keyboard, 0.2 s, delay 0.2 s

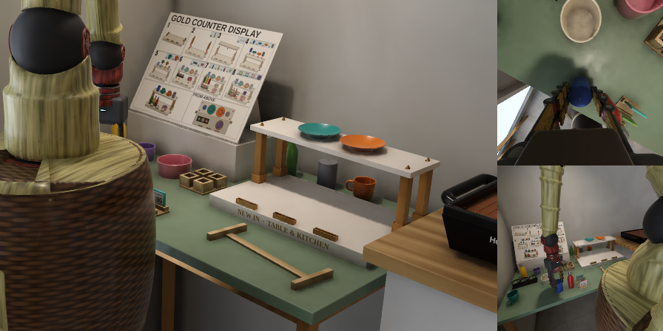R -302 603 1701, 0 100 -1, 99 0 -13, 46. Base. Camera 635, 2 32 95, 100 -5 0

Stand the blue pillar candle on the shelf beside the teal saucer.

> d7 r27 w2 x5
